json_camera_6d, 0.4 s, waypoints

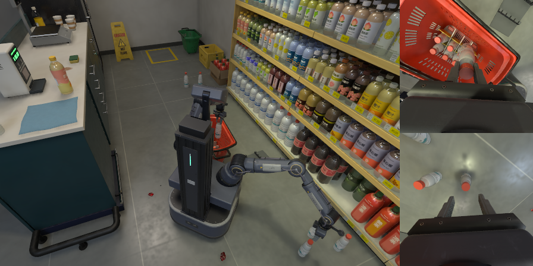R 715 627 1357, -1 75 66, -57 54 -62, 58. L 169 -97 1935, 0 75 66, 71 47 -53, 31. Base. Camera 1664, 0 -75 -66
{"right": {"position": [0.715, 0.627, 1.357], "rotation": [0.824, 0.376, -0.424, -0.567, 0.539, -0.623], "gripper": 0.058}, "left": {"position": [0.169, -0.097, 1.935], "rotation": [0.704, -0.468, 0.535, 0.711, 0.468, -0.526], "gripper": 0.031}, "base": [0.000, 0.000, 0.000]}

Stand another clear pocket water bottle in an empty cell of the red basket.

{"right": {"position": [0.716, 0.694, 1.416], "rotation": [0.824, 0.371, -0.428, -0.567, 0.542, -0.621], "gripper": 0.025}, "left": {"position": [0.168, -0.023, 2.000], "rotation": [0.704, -0.467, 0.535, 0.711, 0.467, -0.526], "gripper": 0.022}, "base": [0.000, 0.000, 0.000]}
